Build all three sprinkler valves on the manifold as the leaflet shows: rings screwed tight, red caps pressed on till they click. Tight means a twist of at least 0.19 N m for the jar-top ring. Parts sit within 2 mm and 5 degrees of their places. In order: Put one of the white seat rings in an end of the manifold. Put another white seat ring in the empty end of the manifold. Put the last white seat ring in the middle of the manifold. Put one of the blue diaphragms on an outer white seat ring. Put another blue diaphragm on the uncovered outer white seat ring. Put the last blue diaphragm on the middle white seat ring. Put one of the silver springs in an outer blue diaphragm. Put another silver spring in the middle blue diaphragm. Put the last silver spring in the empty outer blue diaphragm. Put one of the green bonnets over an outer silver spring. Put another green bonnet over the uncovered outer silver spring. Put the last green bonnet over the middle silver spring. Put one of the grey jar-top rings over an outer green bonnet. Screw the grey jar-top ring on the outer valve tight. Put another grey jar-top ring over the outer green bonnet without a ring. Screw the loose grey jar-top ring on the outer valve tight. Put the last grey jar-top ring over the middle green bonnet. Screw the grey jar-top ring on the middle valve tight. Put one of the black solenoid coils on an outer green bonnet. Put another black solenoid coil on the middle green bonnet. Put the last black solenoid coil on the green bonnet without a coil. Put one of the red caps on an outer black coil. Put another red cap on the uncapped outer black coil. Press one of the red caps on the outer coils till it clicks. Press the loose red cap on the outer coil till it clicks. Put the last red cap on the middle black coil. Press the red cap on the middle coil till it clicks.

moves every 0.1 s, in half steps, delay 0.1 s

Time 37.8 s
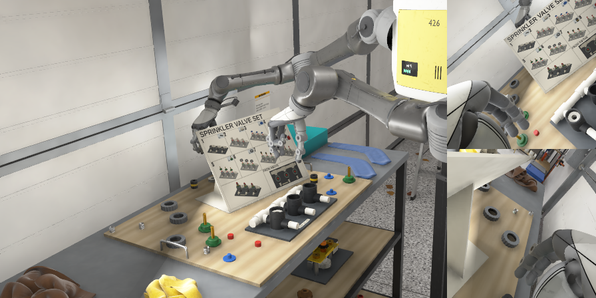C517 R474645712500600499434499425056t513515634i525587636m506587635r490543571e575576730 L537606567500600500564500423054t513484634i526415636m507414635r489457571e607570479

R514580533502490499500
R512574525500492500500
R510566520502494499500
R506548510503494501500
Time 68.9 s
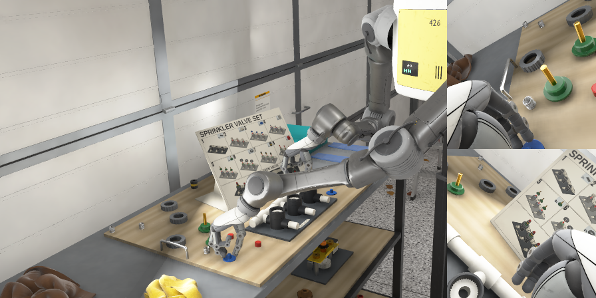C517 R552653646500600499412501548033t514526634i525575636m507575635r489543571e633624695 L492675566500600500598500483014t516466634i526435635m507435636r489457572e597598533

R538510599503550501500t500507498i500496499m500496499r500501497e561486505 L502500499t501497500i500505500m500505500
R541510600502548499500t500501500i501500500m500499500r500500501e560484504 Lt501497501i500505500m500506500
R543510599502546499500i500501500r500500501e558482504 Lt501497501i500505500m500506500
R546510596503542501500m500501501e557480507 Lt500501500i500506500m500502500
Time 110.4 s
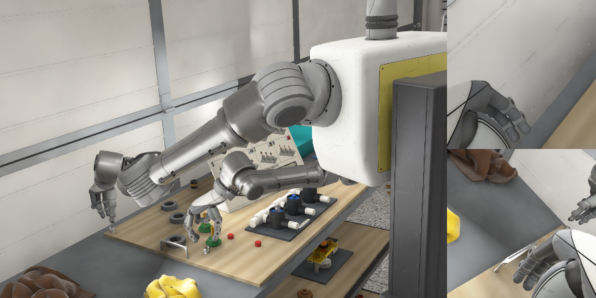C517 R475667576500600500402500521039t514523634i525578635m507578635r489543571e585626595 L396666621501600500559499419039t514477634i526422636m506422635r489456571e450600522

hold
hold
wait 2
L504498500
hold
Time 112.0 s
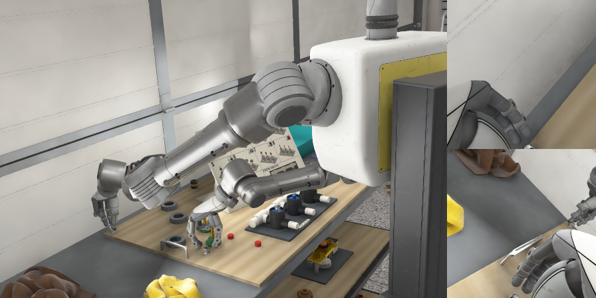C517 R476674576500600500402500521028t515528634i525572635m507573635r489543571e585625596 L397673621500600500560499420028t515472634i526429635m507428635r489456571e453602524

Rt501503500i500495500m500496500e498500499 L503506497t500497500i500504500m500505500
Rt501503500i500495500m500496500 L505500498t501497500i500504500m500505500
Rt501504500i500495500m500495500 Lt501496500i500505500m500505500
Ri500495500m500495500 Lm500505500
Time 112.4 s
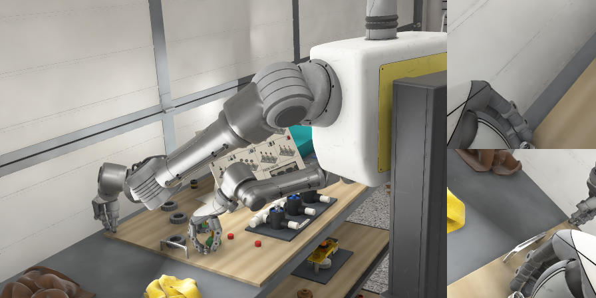C517 R476675576500600500402500521020t515531634i525566635m507568635r489543571e585625597 L397675621500600500560500420020t515469634i526434635m507434635r489456571e453603525

Rt501503500i500495500m500495500 Lt501496500i500505500m500505500
Rt501503500i500494500m500495500 Li500505500m500505500
Rt500499500i500499500m500495500 Lt500501500i500505500m499500500
Rt500503499i500498499m500499499 Lt500497499i499501499m499502499
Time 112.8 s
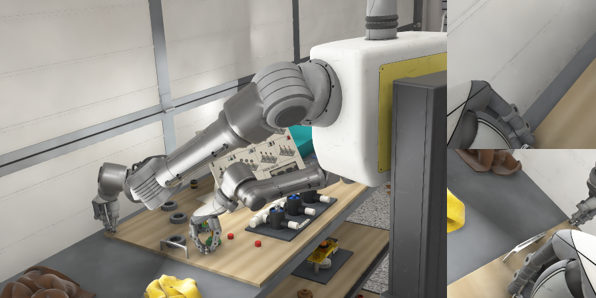C517 R476675576500600500402500521012t516534634i526561636m507562636r489543571e586625597 L397675621500600500560500420012t516467634i526439636m507439636r489456571e453603525

Rt501508498i499497498m499498498r500500498 Lt501491498i499502499m499503498r500500498
Rt501512497i499496498m499498498r500500497 Lt501490498m500504498r500500497
R504486500t501508498r500500497 Lt501493499m500503499r500500497
R506470501502502501500t500507498r500500497 Lt500494498i499504498r500500497
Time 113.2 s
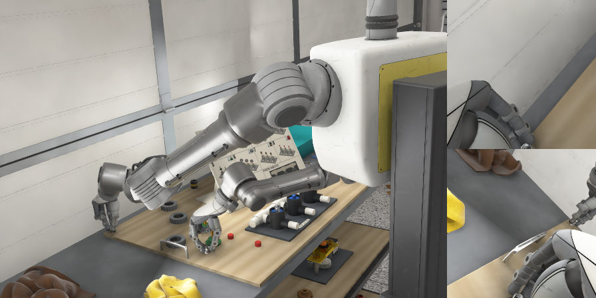C517 R476675576500600500402500521010t516535634i526560635m507562635r489543570e586625597 L397675621500600500560500420010t516465634i526438636m506440635r489456569e453603525

R511454505t500507498i499496499m500496498r500500497 Lt500494498i499505498m500503498r500500497
R516448509500502500500t500507498r500500497 L504496500t500493498r500500497
R524448515500504500500t500508498i499495499r500500497 L507490499t500493498r500499497
R531452520t500509497m500495498r500501497 L513482499502502501500t500492498m500503499r500499497
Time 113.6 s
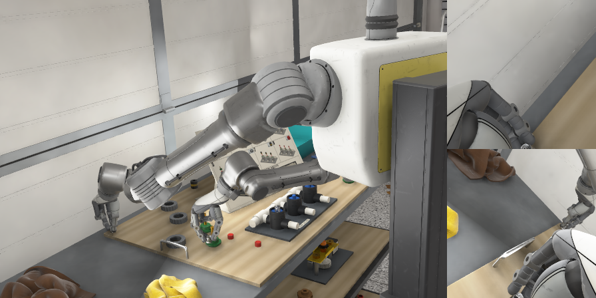C517 R477667577500600500402500522010t516535634i526560635m506562635r489543566e587624599 L397675621500600500560500420010t516466634i526439635m507440635r489456565e453603525

R539454525500504500500t500510497i499494498r500501497e521490533 L532480501t500492498r500499497
R545456532501506498500t500510497e526490535 L556482502500504500500t500492498
R552462537501508498500t500510497r500501498e533494534 L582480507500508500500t500491498r500499498
R554468541498508499500t500510497 L601480508500510500500t500490497i499505498m500504498
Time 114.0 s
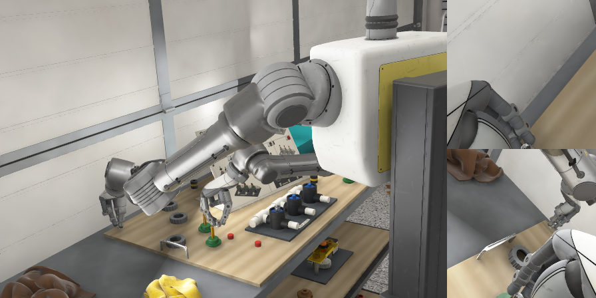C517 R486657584500600501403499526009t516535634i526559635m507562635r489544562e592623605 L405672622500600500558500418010t516465634i526439635m507440635r489455562e453605521

R556476543498506499500t500510497r500501499 L612478508500510500500t500490497i499506498r500498499
R558480547501506498500t500510497r500502499 L614478507498510499500t500491497
R566486554501506498500t500510497e559506519 L616480508499512497500t500491497e510514491
R572490561500506500500t500510497 L615482510499512497500t500491498i498506498e510512498
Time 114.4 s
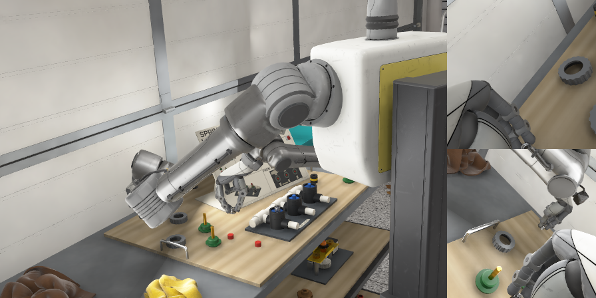C517 R497652593500600500405500531009t516536634i526559635m507562635r489546560e602624611 L427667623499600500552501414009t516465634i526439635m507440635r489453560e454610514

R580496569500504500500t500510497 L615482510498512499500t500491498
R583498575501504498500t500510497 L617480511498514499500t500491498
R586500580t500510497 L615480510500514500500t500490497
R585502582t500510497 L615482510501514498500t500490497
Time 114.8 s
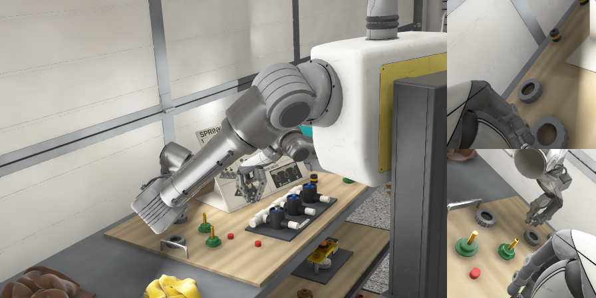C517 R514651608500600500406500534009t516536634i526559635m507562635r489547560e619624616 L451664625499600500544501410009t516465634i526438635m507440635r489453560e457613513

R583504581t500510497 L616484508499514497500t500490497
R583504581500498500500t500510497 L615482510498514499500t500491498e523512527
R582502583500496500500t500510497 L613482509500514500500t500491498e523512532
R581498585500496500500t499510497 L613480509500514500500t500491497e527514533
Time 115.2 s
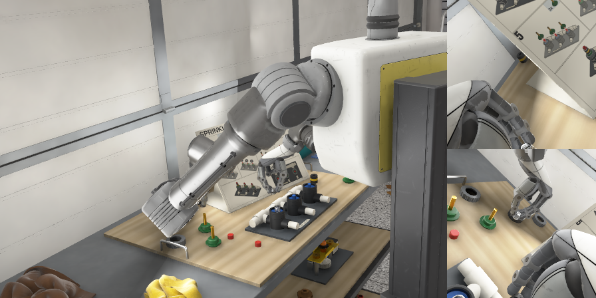C517 R529652623500600500406500533009t516536634i526559635m507562635r489547560e639619622 L471661627500600500536500407009t516465634i526438635m507440635r489453560e462617516

R582496583500494500500t499510497 L612482507498512499500t500490497m500504499e533516536
R581492580500492500500t499510497 L614482507498512499500t500490497e537514540
R576488578500490500500t499510497 L614484507501512498500t500491498e538514542
R569486573500490500500t499510497 L613484509501514498500t500491497
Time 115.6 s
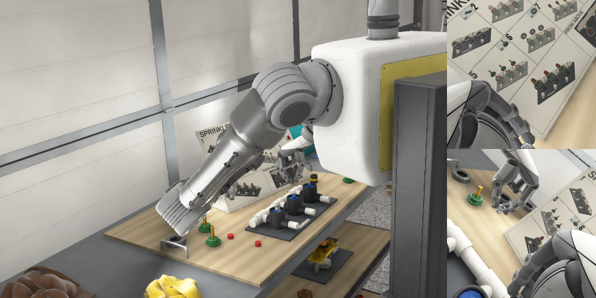C517 R548652643500600500404500528009t516536634i526559635m507562635r489547560e658608627 L498657629499600500526500404009t516465634i526438635m507440635r489453560e469620523

R556490558500492500500t499510497 L612482508498512499500t500491497
R543494542500494500500t499510497 L610482508498512499500t500490497
R527506524501496498500t499510497 L611484506500512500500t500491497
R513512510501496498500t499510497 L608486507501510498500t500491497
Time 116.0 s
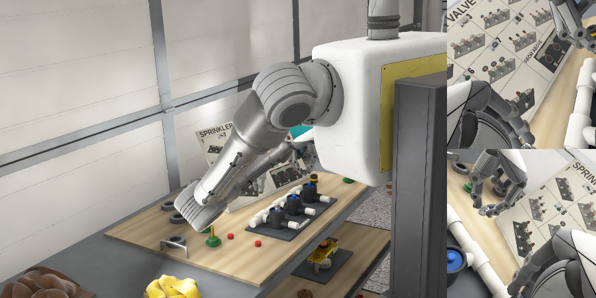C517 R559650654499600500403499522009t516536634i526559635m507562635r489547560e669596629 L522654632500600500518500402009t516465634i526438635m507440635r489453560e478623532

R504508502t499510497 L595488506501508498500t500491498e547502542
Rt499510497 L579492503500508500500t500491498
Rt499510497 L554494501t500491498
Rt499510497 L535496500t500490497
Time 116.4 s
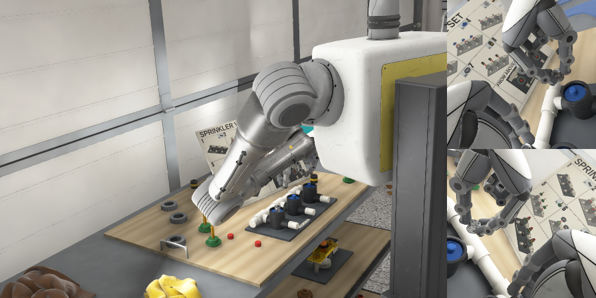C517 R560652656500600500402500521009t516536634i526559635m507562635r489547560e670595630 L540652633499600500512500401009t516465634i526439635m507440635r489453560e488624541

Rt499510497 L516498498501502498500t500490497
Rt499510497 Lt500490497
Rt499510497 Lt500491497
Rt499510497 Lt500491497
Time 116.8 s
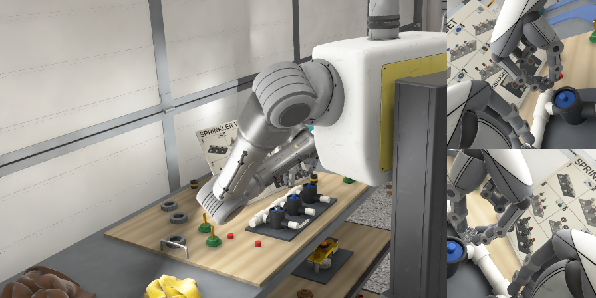C517 R560652655500600500402500521009t516536634i526559635m507562635r489547560e669595630 L544652633500600500511500401009t516465634i526438635m507440635r489453560e491625542

Rt499510497 Lt500491497
Rt499510497 L502498496t500491498
Rt499510497 L500498496t500491498
R498498495t499510497 L499500493t500491498
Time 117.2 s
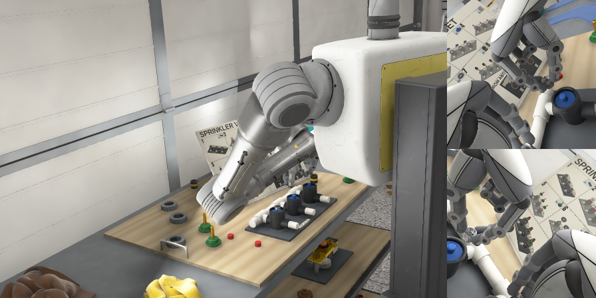C517 R560652655500600500402500521009t516536634i526559635m507562635r489547560e669595629 L544652633500600500511500401009t516465634i526439635m507440635r489453560e491625542

Rt499510497 Lt500490497
Rt498510497 Lt500490497
Rt498510498 Lt500490497
Rt498510498 Lt500491497
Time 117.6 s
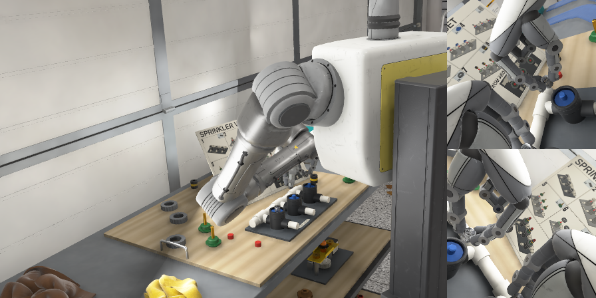C517 R559652655500600500402500521009t516535634i526559635m507562635r489547560e669596629 L544652633500600500511500401009t516465634i526438635m507440635r489453560e491625542

R502500494t498510497 L502500494t500491497
R506504485t498510497 L507504488t500491497
R510510481t498510497 L511510485t500491498
R510514481t498510497 L511514485t500491498
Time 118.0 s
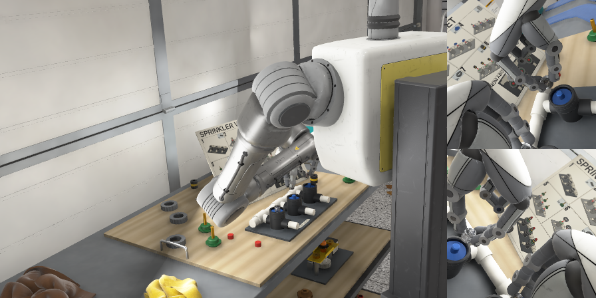C517 R560653654500600500402500521009t516535634i526559635m507562635r489547560e670596629 L545653632500600500511500401009t516465633i526439635m507440635r489453560e491626541

R506516485t498510497 L507516488t500491498
R502516490t498510497 L503516493t500490497
R500514496t498510497 L500514496t500490497
R501514498t498510497 L499514497t500490497
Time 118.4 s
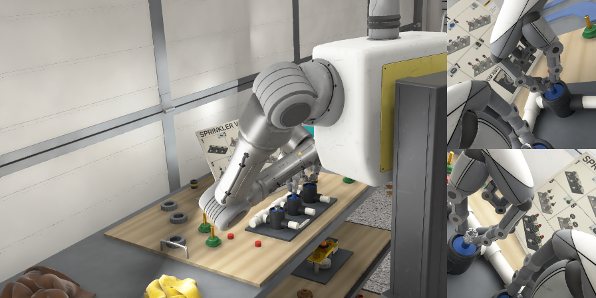C517 R562657651500600500402500521009t516535634i526559635m507562635r489547560e672598627 L546657630500600500511500401009t516465634i526439635m507440635r489453560e492627539

R501514498t498510497 L499514497t500491497
R501514498t498510497 L501514498t500491497
R499512497t498510497 L502510496t500491497
Rt498510497 L500506496t500491498
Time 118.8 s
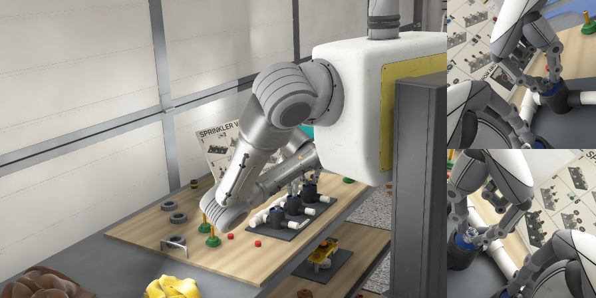C517 R562660652500600500402500521009t516535634i526559635m507562635r489547560e671600626 L546660630500600500511500401009t516465634i526439635m507440635r489453560e493628538

Rt498510497 Lt500491498
Rt498510497 Lt500491498
Rt498510497 Lt500490497
Rt498510497 Lt500490497
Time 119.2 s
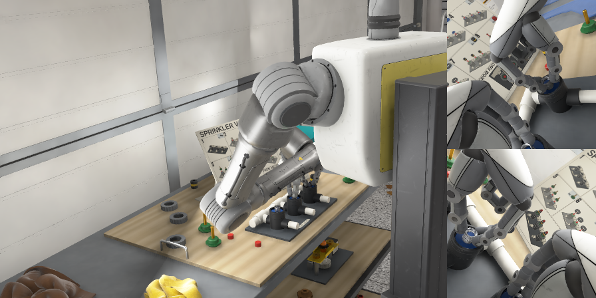C517 R562660652500600500402500521009t516535634i526559635m507562635r489547560e671600626 L546660630500600500511500401009t516465634i526439635m507440635r489453560e493629538

Rt498510497 L498498499t500490497
Rt498510497m500496499 L496498498t500491497
Rt498510497 Lt500491497
Rt498510497 Lt500491497
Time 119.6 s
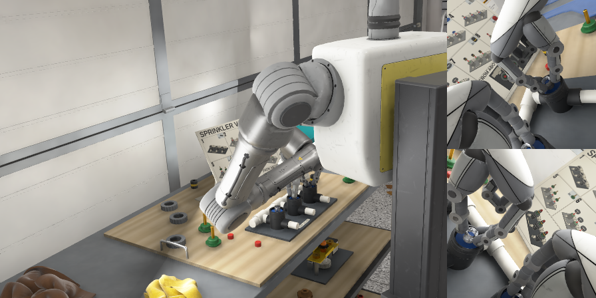C517 R562661652500600500402500521009t516535634i526559635m507562635r489547560e671600626 L546660630500600500511500401009t516465634i526439635m507440635r489453560e493629538

Rt498510497m500495498 Lt500491498
Rt498510497 Lt500491498
Rt498508497i498496498m500496498 Lt500492498i499504498m499503498
Rt499503499i499498499m500499499 Lt500497499i500502499m500501499
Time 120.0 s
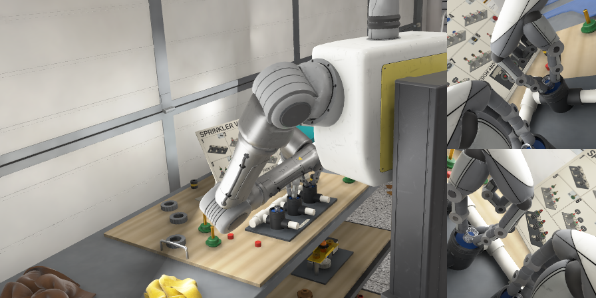C517 R562660652500600500402500521009t516535634i526559635m507562635r489547560e671600626 L546660630500600500511500401009t516465634i526439635m507440635r489453560e493629538

Rt500499500i501500500m500501500 L499498497500498500500t500500499i500499500m500499500
Ri501501500 Lt500501499
Ri500501500m500501500 L501498498500500500500t500501500i500499500m500499500
R500496496t500499500i500502500m500501500 L501496498t500501500i500499500m500499500
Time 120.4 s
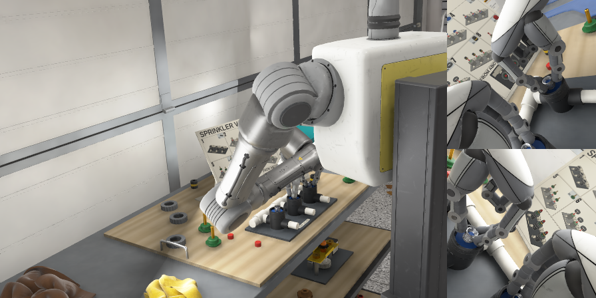C517 R562660652500600500402500521012t516534634i527560635m507563635r489547560e671600626 L546660630500600500512500401012t516467633i526437635m507439635r489453560e493629538

R500492496t500498500i500503500m500503500 L499492497t500502500i500497500m500497500
R501482498t499494500i500509500m500508500r500499503 L499484497t499506500i500492500m500492500r500501503
R502474501t499494500i499511500r500499505 L497476497i500492500m500490500r500501505
R513476510t499497500i499508500r500499506 L489476491500504500500t499503501r500501506e481488503
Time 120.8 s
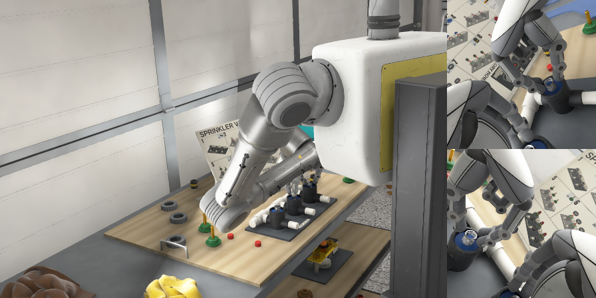C517 R562658652500600500402500521022t515530634i526567635m507569635r489546562e671599626 L546658630500600500512500401022t515471633i526432635m507434635r489454562e493628538

R528484525r500499506 L474484480500506500500r500501506e467488490
R548490545t500502500r500499505 L451490466500508500500t500498500r500502505e448490469
R564492560r500498504 L434492455500512500500t500498500r500502504
R575494569t500501500 L420494448500518500500
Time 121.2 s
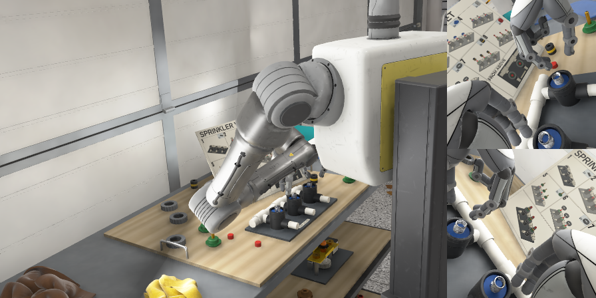C517 R569656659500600500402500521027t515529634i525572635m507572635r489545569e675593627 L539656625500600500507500400028t515472634i526428635m507428635r489456569e486627535

R582496574 L411496443500520500500
R583498576r500500501 L408496439500522500500
R581498576 L408498439498522499500
R581502576 L408500439498522499500e414446422
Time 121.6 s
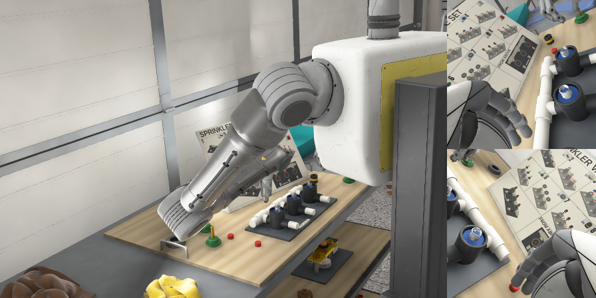C517 R586655675500600500402500521027t515529634i525572635m507572635r489544571e683582628 L520655614500600501492501400027t515471634i526428635m507428635r489457571e469622520

R580508573 L408500441500522500500
R570512565 L408502441500522500500
R556514552 L408506439498522499500
R538516534 L409506442498522499500
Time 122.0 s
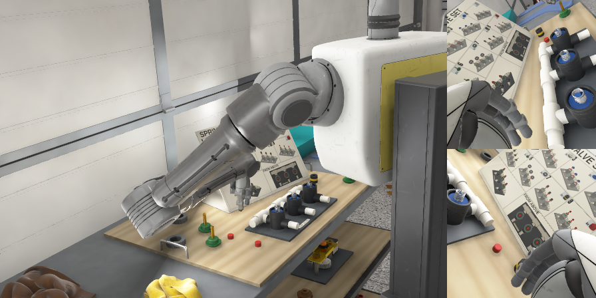C517 R602658689499600500402499521027t515529634i525572635m507572635r489544571e685576628 L502655602499600500476500403027t515471634i526428635m507428635r489457571e453611503

R523516518 L411510443498520499500
R510512507 L422512449500516500500
L437516458501512498500
L458516471
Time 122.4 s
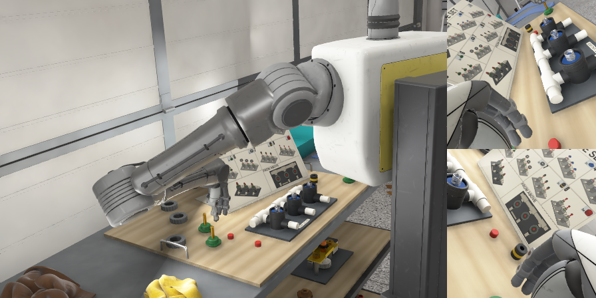C517 R606661694500600500402500521027t515529634i525572635m507572635r489544571e684578628 L486657592499600500464500407027t515471634i526428635m507428635r489457571e443596488

L475516483500504500500
L491510492
hold
hold
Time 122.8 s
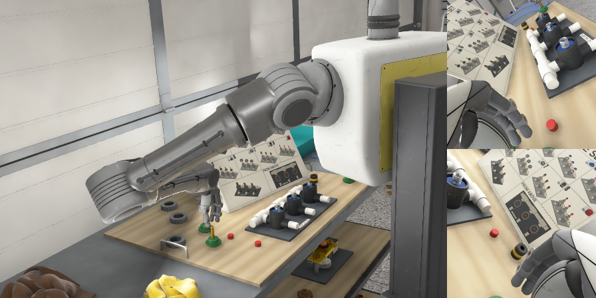C517 R606661694500600500402500521027t515529634i525572635m507572635r489544571e684578628 L480661588500600500460500408027t515471634i526428635m507428635r489457571e441592484

hold
L499498497
R499504497t500503500i500497500m500497500 L499506497t500497500i500503500m500503500
R501518498t501505500i500496500m500495500 L500520496t501495500i500505500m500505500
R501532498i500496500m500495500 L502532496i500505500m500505500
R501538498t501504500i500495500m500495500e483522504 L500540496t501496500i500505500m500505500
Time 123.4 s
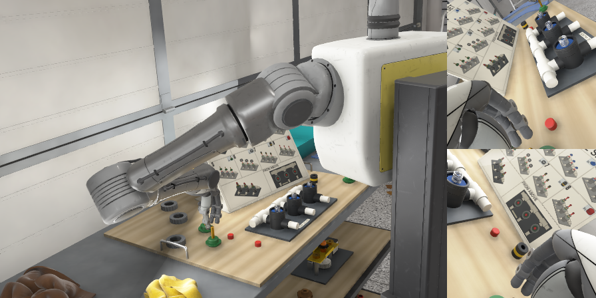C517 R606663694500600500402500521022t515532634i525570635m507570635r489544571e683579629 L480662588500600500460500408022t515468634i526431635m507431635r489457571e442593484

R501536498500500500500t501504500i500495500m500495500e482520506 L499538497t501496500i500505500m500505500
R499528497i500495500m500495500 L499530497500500500500i500505500m500505500
R499516497t501504500i500495500m500494500 L501516498t501496500i500506500m500505500
Rt501504500i500495500m500494500 L502506496t501496500i500506500m500505500
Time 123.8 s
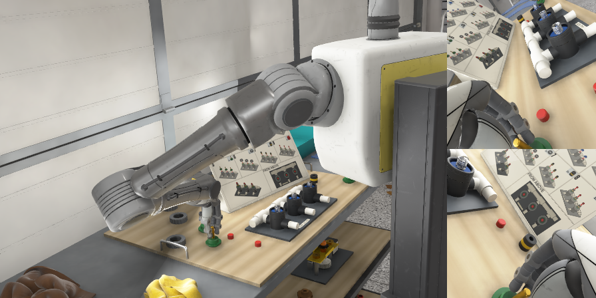C517 R606670694500600500402500521010t516537634i525564635m507563636r489544571e681583629 L480670588500600500460500408010t516463634i526437636m507437635r489457571e444597484

Ri500495500m500494500 Li500506500m500505500
Rt501504500i500495500m500499499 Lt501496501i499505500m500505500
Rt500501500i500499500m500498499 Lt500499499i499502499m500501499
Rt500504498i499499499m499497498r500500498 Lt500496498i499502498m500501498r500500498
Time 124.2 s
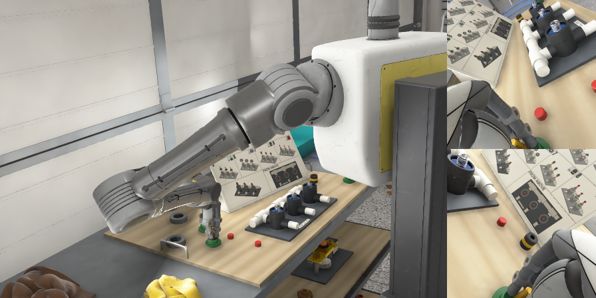C517 R606671694500600500402500521003t517539635i526559636m507558636r489544571e681584629 L480671588500600500460500408002t517460635i526443636m507442636r489457571e444598484

Rr500500497 Lr500500497
Rt501505499i500497499m500496499r500500497 Lt501493498i499504499m500504499r500500497
Rr500500497 Lr500499497
Lt500494499
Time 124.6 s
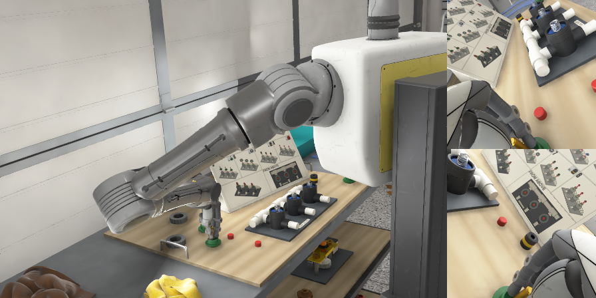C517 R606671694500600500402500521002t517540634i525559635m507557635r489544569e681584629 L480671588500600500460500408001t517460634i526443635m507442635r489456568e444598484

R499494497 L501494498
R498484495i499498499r500501498 L501482498500502500500
R489470489 L506470502500506500500
R474460478 L513460505500510500500
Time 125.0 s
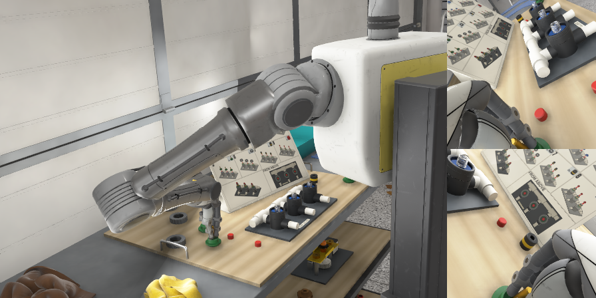C517 R606671694500600500402500521001t517540635i526558635m507557636r489544567e681583629 L480670588500600500460500408001t517460634i526443636m507442636r489456566e443597484

R455456463 L525456508500512500500
R435454448 L537456516500516500500
R424454439 L552456522500520500500
R417460434 L564458529500526500500
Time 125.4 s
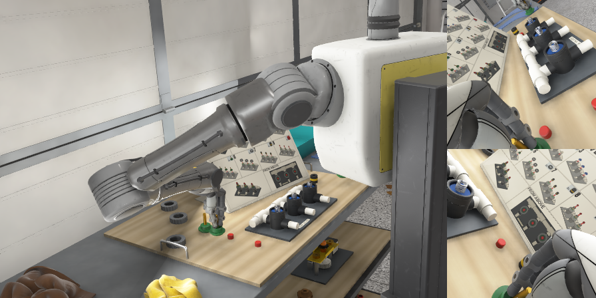C517 R597662687500600500402500521001t517540635i526558635m507557636r489545565e683579629 L485661590499600500452500412001t517460634i526443636m507442636r489456566e441593488

R416462432 L577460535498530499500
R416464432 L586462539499534497500
R415466434 L591466541501536498500
R413468433 L593470542500536500500
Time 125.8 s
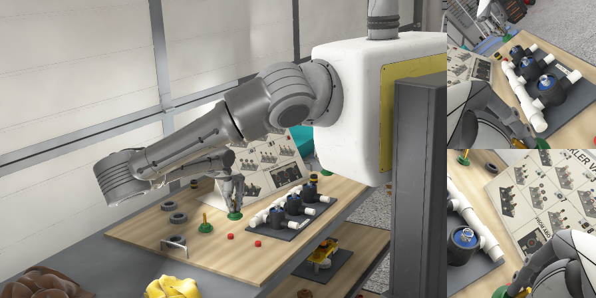C517 R580654673500600500402500521001t517540635i526558635m507557636r489545565e680581630 L500654597500600500435500424001t517460634i526443636m507442636r489456566e441591503

R421472436499500502500 L595476543500534500500
R431478442 L593480542501532498500
R447486456 L587484537501528498500
R463492469 L574486531500524500500
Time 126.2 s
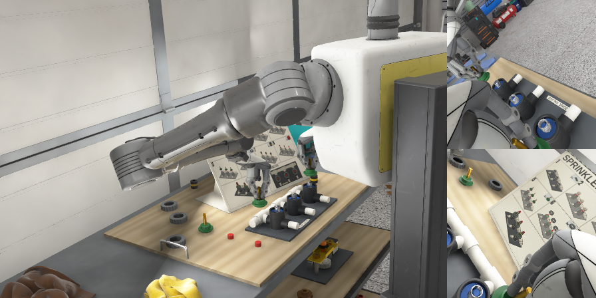C517 R565649662500600500402500521001t517540635i526558635m507557636r489545565e672588632 L517649606499600500420499441001t517460634i526443636m507442636r489456566e445591524

R478496480 L557492524500518500500
L539498516501510498500
R498498495 L523500508501506498500
L508500501
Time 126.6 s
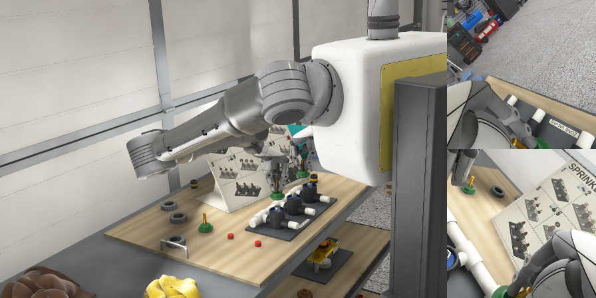C517 R558648657500600500402500521001t517540635i526558635m507557636r489545565e668591632 L531647612499600500411499454001t517460634i526443636m507442636r489456566e452591537

hold
hold
R509502489 L494502484
R519506480 L489506474
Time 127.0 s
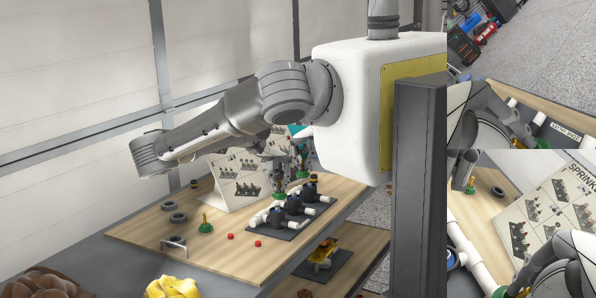C517 R558648657500600500402500521001t517540635i526558635m507557636r489545565e668591632 L533648613500600500410500456001t517460634i526443636m507442636r489456566e452591538

R522510474 L487510469
R519514476 L487514470
R511518485 L491520481t500494499r500500499
R505522493 L495522491t500494499
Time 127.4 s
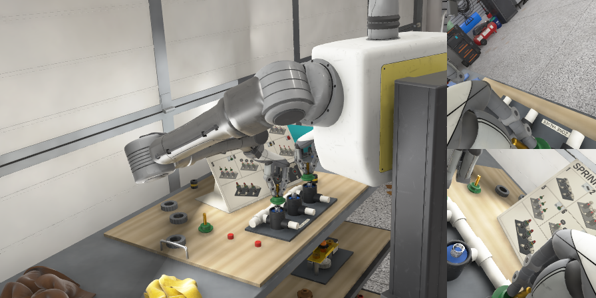C517 R562650653499600500402499521001t517540635i526558635m507557636r489545565e673592629 L531650608500600500410500456001t517460634i526443636m507442636r489456566e450592533

R501520498 L498518499t500494498i500503499
R501516498 L501516498t500494498
R499512497 L501512498t500494498
R500510496 L502510496t500494498
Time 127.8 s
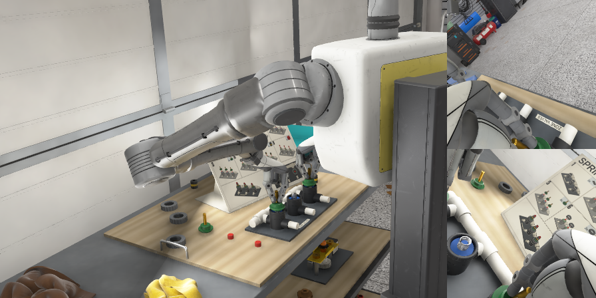C517 R562655652500600500402500521001t517540635i526558635m507557636r489545565e673595628 L530654607500600500410500456001t517460635i526443636m507442636r489456565e451594532

L500506496t500494498
hold
R500498500501500498500 L501500498
hold
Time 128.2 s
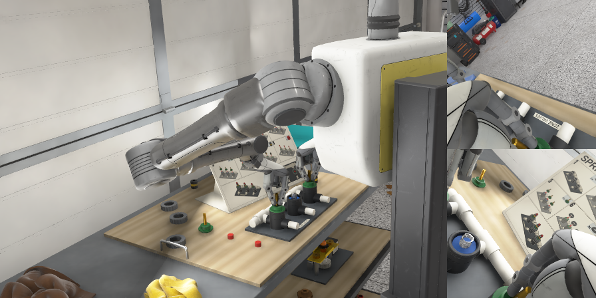C517 R562656652500600500402500521001t517540635i526558635m507557636r489545565e673596628 L530656607500600500410500456000t517460634i527444636m507443636r489456565e451595531

hold
Ri500499500m500498500 Lt500495499i499501500
Rt500501500m500499500 L501498498500498500500t500498500i500501500m500501500
Rt500499500i500501500m500501500 Lt500501500i500499500m500499500
